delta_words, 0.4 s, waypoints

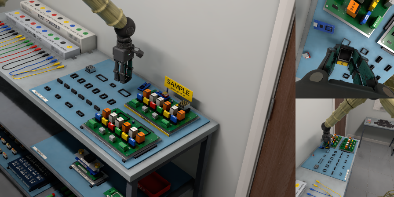R -45 1049 1719, 0 100 0, -56 0 -83, 36. Base. Camera 1147, 3 56 83, 100 -6 0

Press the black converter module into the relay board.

R right 45 near 143 cw 6 close 36 B500500500
